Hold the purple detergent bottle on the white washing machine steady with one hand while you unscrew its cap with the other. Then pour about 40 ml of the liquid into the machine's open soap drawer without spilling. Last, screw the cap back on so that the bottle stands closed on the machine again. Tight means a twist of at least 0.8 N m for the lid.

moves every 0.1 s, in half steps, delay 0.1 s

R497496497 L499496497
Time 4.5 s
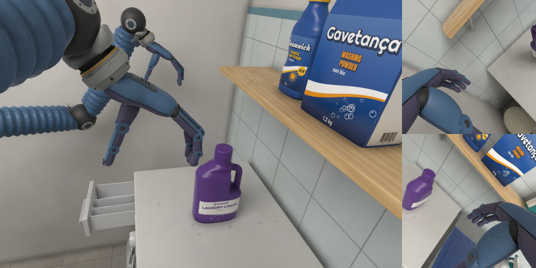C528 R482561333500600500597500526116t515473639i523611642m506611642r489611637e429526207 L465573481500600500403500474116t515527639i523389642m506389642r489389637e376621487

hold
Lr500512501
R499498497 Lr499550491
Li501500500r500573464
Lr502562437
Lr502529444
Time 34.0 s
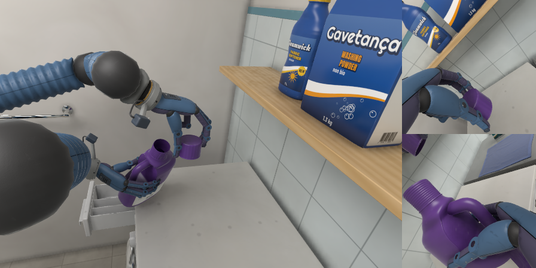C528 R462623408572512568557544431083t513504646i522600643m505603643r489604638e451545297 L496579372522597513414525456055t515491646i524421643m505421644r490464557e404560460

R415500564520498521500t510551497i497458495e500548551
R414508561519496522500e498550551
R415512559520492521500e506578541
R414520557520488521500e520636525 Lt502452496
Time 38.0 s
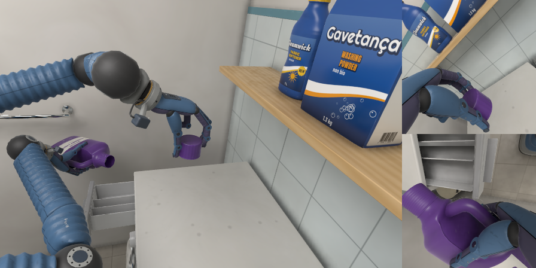C528 R391647455546510588503599488082t509507647i524602643m506606642r490608637e440633323 L496579372522597513414525455055t514491646i525421643m506421644r490464557e404560459

hold
hold
hold
hold
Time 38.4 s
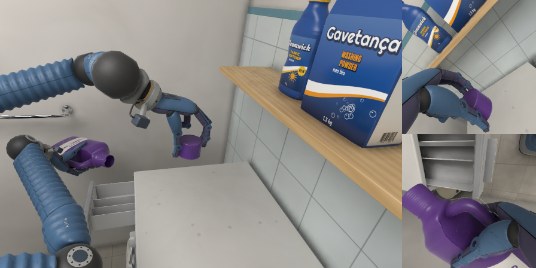C528 R391647455546510588503599488083t507507646i525603642m507607642r490610636e440633323 L496579372522597513414525455055t514491646i525421643m506421644r490464557e404560459

Lt506451496i495533490
hold
hold
hold
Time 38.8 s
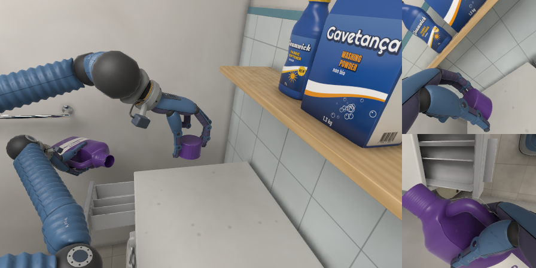C528 R391647455546510588503599488083t507507646i525603642m507607642r490610636e440633323 L496579372522597513414525455055t516491646i524421643m506421644r490464557e404560459

hold
hold
hold
hold
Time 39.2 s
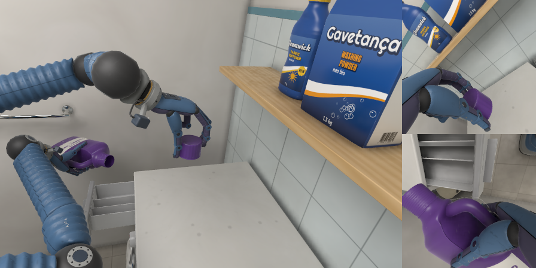C528 R391647455546510588503599488083t507507646i525603642m507607642r490610636e440633323 L496579372522597513414525455055t516491646i524421643m506421644r490464557e404560459

R499490497504500506500
R499486497503500508500 Lt502451495
R500488496503500508500
hold
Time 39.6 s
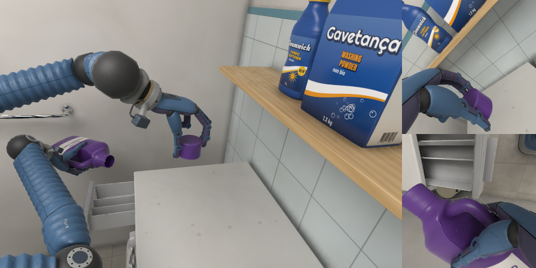C528 R391646455546510588501599488083t507507646i525603642m507607642r491610636e440634323 L496579372522597513414525455055t516491646i524421643m506421644r490464557e404560459

hold
hold
hold
hold
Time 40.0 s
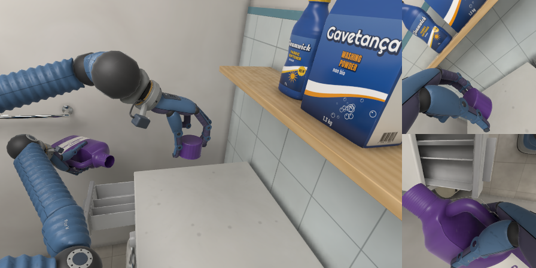C528 R391646455546510588500599489083t507507646i525603642m507607642r491610636e440634322 L496579372522597513414525455056t515491645i524420643m506420644r490464557e404560459

hold
Lt502451497
hold
hold
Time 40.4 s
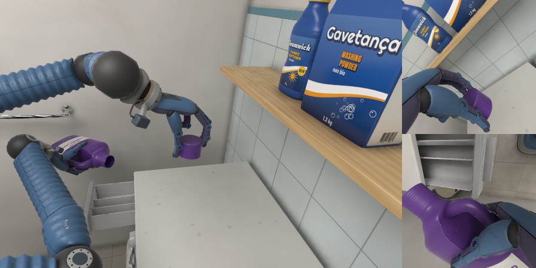C528 R391646455546510588500599489083t508507646i525603642m507607642r491610636e440634322 L496579372522597513414525455055t515490646i524420643m506420644r490464557e404560459

Lt503451495
hold
hold
R499490497502500505500
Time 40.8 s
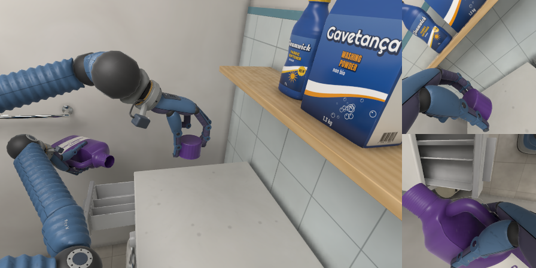C528 R391646455546510588500599489083t508507646i525603642m507607642r491610636e440634322 L496579372522597513414525455054t513490646i524421643m506421644r490464557e404560459

R499486497503500508500
hold
R499490497504500506500
hold
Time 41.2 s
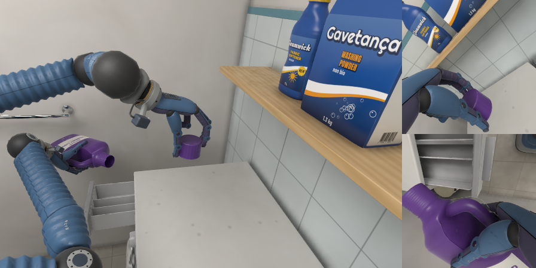C528 R391645455546510588498599489083t508507646i525603642m507607642r491610636e440634322 L496579372522597513414525455054t513490646i524421643m506421644r490464557e404560459

hold
hold
Lt505451495
hold
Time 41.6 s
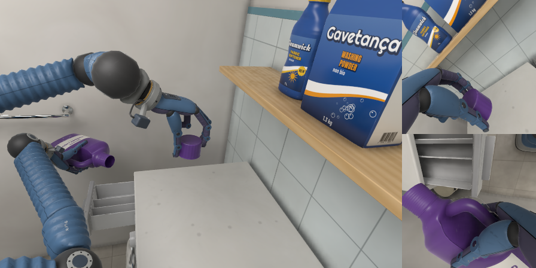C528 R391645455546510588498599490083t508508646i525603642m507607642r491610636e440635322 L496579372522597513414525455054t513490646i524421643m506421644r490464557e404560459

hold
hold
hold
hold
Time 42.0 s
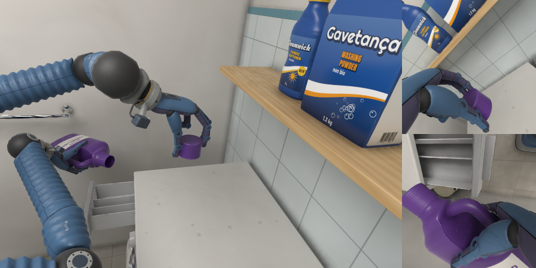C528 R391645455546510588498599490083t508508646i525603642m507607642r491610636e440635322 L496579372522597513414525455056t514491646i524420643m506420644r490464557e404560459

hold
Lt505451497
hold
R497490497503500503500
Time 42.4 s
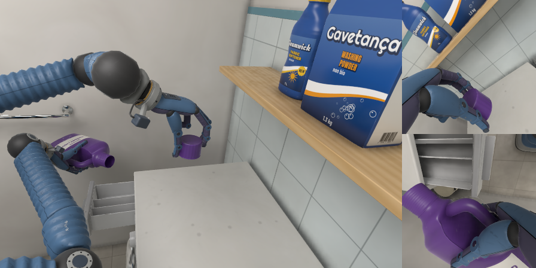C528 R391645455546510588498599490083t508508646i525603642m507607642r491610636e440635322 L496579372522597513414525455055t514490646i524420643m506420644r490464557e404560459

R500488496504500506500 Lt505451495i496533490
hold
hold
hold
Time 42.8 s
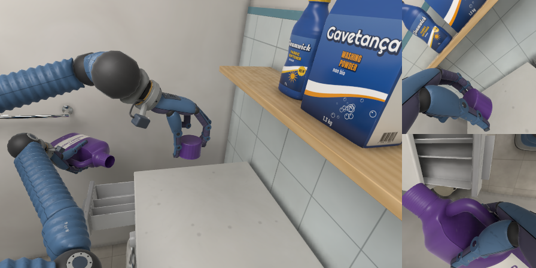C528 R391644455546510588497600491083t508508646i525603642m507607642r491610636e440635321 L496579372522597513414525455054t515490646i524421643m506421644r490464557e404560459

hold
hold
hold
hold
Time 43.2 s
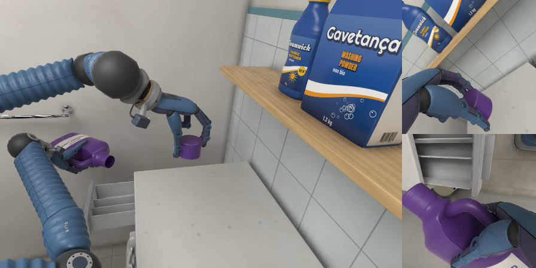C528 R391644455546510588496600491083t508508646i525603642m507607642r490610636e440635321 L496579372522597513414525455055t515490646i524421643m506421644r490464557e404560459

Lt503451495
hold
hold
hold
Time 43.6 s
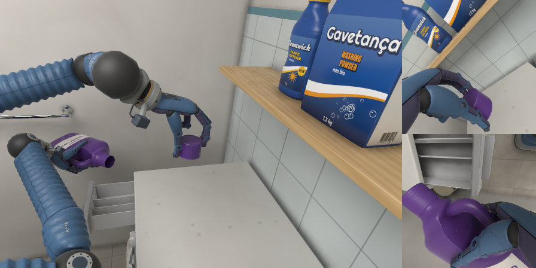C528 R391644455546510588496600491083t508508646i525603642m507607642r490610636e440635321 L496579372522597513414525455055t515491646i524420643m506421644r490464557e404560459

hold
R496502499499500497500
R494510500495500490500
R492514503491500484500
